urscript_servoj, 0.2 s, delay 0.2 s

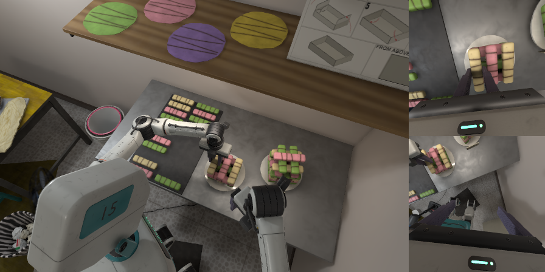R joints 140 36 -100 90 -49 109 -122, 384 -179 412, 0 0 -100, 0 -100 0, 128. L joints 77 29 -71 85 77 -101 82, 520 153 106, 0 0 -100, 49 -87 0, 32. Torso joints 339. Base. Camera 212 -228 1175, 28 42 -86, 80 -60 -3
servoj([2.4426, 0.6316, -1.7534, 1.5794, -0.8516, 1.8975, -2.1367]) # right
rq_move(0) # right
servoj([1.3481, 0.5086, -1.2362, 1.4813, 1.3513, -1.7701, 1.4258]) # left
rq_move(191) # left
set_torso([0.339])
set_base([0.000, 0.000, 0.0000])

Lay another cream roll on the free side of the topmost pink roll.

servoj([1.3309, 0.5113, -1.2410, 1.4821, 1.3395, -1.7530, 1.4197]) # left
rq_move(192) # left
set_base([0.000, 0.000, 0.0002])
